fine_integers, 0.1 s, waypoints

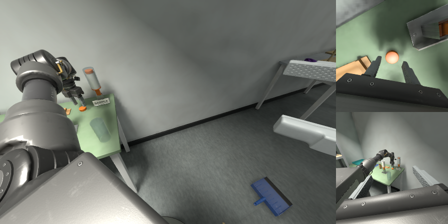R 316 -10 453, 2 100 -7, 99 0 17, 110. L 321 869 49, 0 0 -100, 33 -94 0, 57. Camera 120 47 536, 62 42 -66, 56 -83 0
31579,-1002,45261,-11845,-13825,-13075,11000,32080,86871,4944,-30926,-5300,-4,5735

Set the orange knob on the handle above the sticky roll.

31585,-993,45263,-11927,-13782,-13146,11000,32198,86858,4259,-30928,-5302,-8,5735
